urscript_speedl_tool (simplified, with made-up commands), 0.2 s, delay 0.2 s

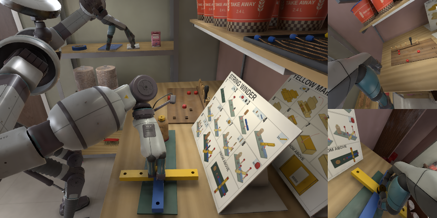R -33 452 441, 1 100 0, 16 0 -99, 10, tips 22 36 134, 28 77 136, 9 55 87. L -249 202 1147, 0 100 0, -91 0 -41, 119, tips 21 14 152, 30 -130 154, 6 -130 154. Camera 1406, -1 47 88, 100 2 0

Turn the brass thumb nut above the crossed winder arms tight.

right: speedl(in_tool([0.000, 0.000, 0.000, 0.00, 0.00, 0.00]), a=5)
right: rq_move(223)
right: set_thumb([-0.013, -0.013, -0.001])
right: set_index([0.010, 0.008, 0.003])
right: set_middle([0.000, 0.000, 0.000])
left: speedl(in_tool([0.000, 0.000, 0.000, 0.00, 0.00, 0.00]), a=5)
left: rq_move(0)
left: set_thumb([0.000, 0.000, 0.000])
left: set_index([0.000, 0.000, 0.000])
left: set_middle([0.000, 0.000, 0.000])
